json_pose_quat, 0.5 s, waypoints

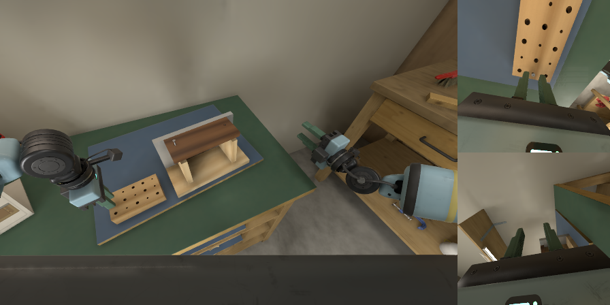R 560 -247 151, 87 49 1, 1 0 -100, 40. L 356 337 78, 0 0 -100, -85 -52 0, 20. Base. Head 0 50. Camera 150 0 533, 64 0 -77, 0 -100 0
{"right": {"position": [0.560, -0.247, 0.151], "rotation": [0.612, -0.610, 0.351, -0.360], "gripper": 0.040}, "left": {"position": [0.356, 0.337, 0.078], "rotation": [0.000, -0.872, 0.490, -0.002], "gripper": 0.020}, "base": [0.000, 0.000, 0.000], "head": [-0.001, 0.873]}

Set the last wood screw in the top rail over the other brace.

{"right": {"position": [0.560, -0.246, 0.151]}, "left": {"position": [0.357, 0.339, 0.060], "rotation": [0.005, -0.870, 0.492, 0.001]}}
